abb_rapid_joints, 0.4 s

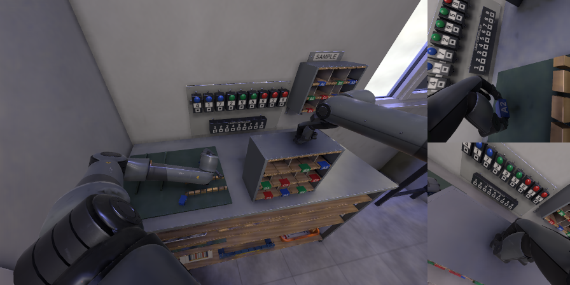R joints 100 32 -88 66 103 -57 15, 687 35 280, -14 -7 -99, 76 63 -16, 0, tips 37 65 99, 25 45 63, 6 40 65, -13 37 59. L joints 20 70 -54 104 4 -73 65, 543 449 52, -5 59 -81, -96 -24 -12, 16, tips 16 -23 123, 25 -67 125, 6 -45 63, -14 -43 56. Torso joints 726. Base. Head 37 38. Camera 112 52 644, 63 47 -61, 60 -80 0
T_ROB_R: MoveAbsJ [100.2,32.0,-88.5,66.1,103.2,-56.7,14.6], vmax, fine, tool0;
T_ROB_R: g_MoveTo 0.0;
T_ROB_R: Set_thumb [36.6,64.7,99.4];
T_ROB_R: Set_index [25.0,44.5,62.7];
T_ROB_R: Set_middle [5.6,40.2,64.8];
T_ROB_R: Set_ring [-13.0,37.5,59.3];
T_ROB_L: MoveAbsJ [20.5,70.0,-53.7,104.0,3.9,-73.2,64.7], vmax, fine, tool0;
T_ROB_L: g_MoveTo 16.3;
T_ROB_L: Set_thumb [16.2,-23.3,122.9];
T_ROB_L: Set_index [25.3,-67.1,124.7];
T_ROB_L: Set_middle [5.6,-45.1,63.5];
T_ROB_L: Set_ring [-13.6,-42.9,56.2];
Set_torso [726.0];
Set_base [0.0,0.0,0.0];
Set_head [36.7,38.0];

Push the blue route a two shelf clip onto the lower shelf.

T_ROB_R: MoveAbsJ [98.9,29.3,-89.6,63.0,103.3,-58.0,13.1], vmax, fine, tool0;
T_ROB_R: Set_thumb [35.7,50.5,114.2];
T_ROB_R: Set_index [25.0,43.8,62.7];
T_ROB_R: Set_middle [5.6,39.9,64.9];
T_ROB_R: Set_ring [-13.4,37.5,59.8];
T_ROB_L: MoveAbsJ [23.0,66.4,-57.0,116.8,3.1,-88.1,63.3], vmax, fine, tool0;
T_ROB_L: g_MoveTo 1.0;
T_ROB_L: Set_thumb [18.2,-35.4,120.3];
T_ROB_L: Set_index [24.4,-54.8,121.5];
T_ROB_L: Set_middle [5.6,-44.6,63.8];
T_ROB_L: Set_ring [-13.4,-42.2,56.7];
Set_torso [724.7];
